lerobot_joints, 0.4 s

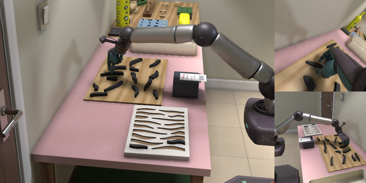R joints 2 57 -24 46 -5 50 60, 772 -210 36, 15 7 -99, 42 -91 0, 14, tips 15 27 125, 15 67 126, 6 44 74, -10 40 66, -21 39 59. Torso joints 467. Base. Camera 428 1575 774, 11 -90 -42, -99 -13 2
{"j1.pos": 2.3, "j2.pos": 56.5, "j3.pos": -24.4, "j4.pos": 45.9, "j5.pos": -5.0, "j6.pos": 49.9, "j7.pos": 59.6, "grip.pos": 14, "thumb_x.pos": 14.8, "thumb_y.pos": 26.8, "thumb_z.pos": 124.7, "index_x.pos": 15.0, "index_y.pos": 66.9, "index_z.pos": 125.7, "middle_x.pos": 6.4, "middle_y.pos": 43.8, "middle_z.pos": 74.5, "ring_x.pos": -10.1, "ring_y.pos": 40.4, "ring_z.pos": 65.9, "little_x.pos": -21.0, "little_y.pos": 39.2, "little_z.pos": 59.3, "t1.pos": 467.2, "forward.pos": 0.0, "left.pos": 0.0, "turn_left.pos": 0.0}

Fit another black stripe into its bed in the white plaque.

{"j1.pos": 2.1, "j2.pos": 57.0, "j3.pos": -24.5, "j4.pos": 46.7, "j5.pos": -5.1, "j6.pos": 48.8, "j7.pos": 60.0, "grip.pos": 2, "thumb_x.pos": 14.9, "thumb_y.pos": 35.0, "thumb_z.pos": 124.8, "index_x.pos": 16.0, "index_y.pos": 58.9, "index_z.pos": 125.9, "middle_x.pos": 6.3, "middle_y.pos": 43.7, "middle_z.pos": 73.7, "ring_x.pos": -10.1, "ring_y.pos": 40.4, "ring_z.pos": 65.9, "little_x.pos": -20.7, "little_y.pos": 39.3, "little_z.pos": 59.4, "t1.pos": 467.2, "forward.pos": 0.0, "left.pos": 0.0, "turn_left.pos": 0.0}
